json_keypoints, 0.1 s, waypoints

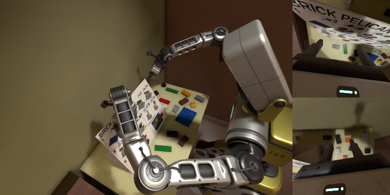R 606 -171 207, 53 11 -84, 20 -98 0, 52. L 503 220 240, 0 0 -100, 0 -100 0, 110. Base. Camera 194 496 851, 38 -56 -73, -87 -49 -8
{"right": {"points": [543.0, -183.7, 308.2, 598.6, -135.4, 206.9, 613.3, -205.7, 207.0]}, "left": {"points": [502.7, 219.7, 360.2, 503.0, 154.8, 240.2, 502.9, 284.8, 240.3]}, "base": [0.0, 0.0, 0.000]}

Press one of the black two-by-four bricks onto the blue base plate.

{"right": {"points": [565.4, -154.9, 217.3, 626.3, -107.2, 118.7, 639.3, -177.9, 118.8]}, "left": {"points": [502.9, 219.6, 360.2, 503.1, 154.7, 240.2, 503.0, 284.7, 240.3]}}
